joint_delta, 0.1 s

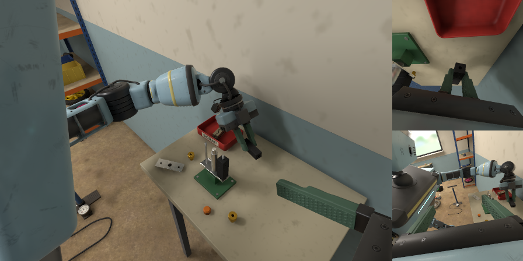R joints 88 33 -10 114 -55 89 -19, 389 -139 325, -20 94 -29, 98 21 0, 110. L joints 112 29 -73 65 -75 76 116, 655 122 67, 5 -57 -82, 99 -9 12, 20. Torso joints 366. Base. Camera 303 -190 541, 37 65 -67, 84 -54 -7

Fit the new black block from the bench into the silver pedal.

R500500500500500500500500 L488536538567506497292480
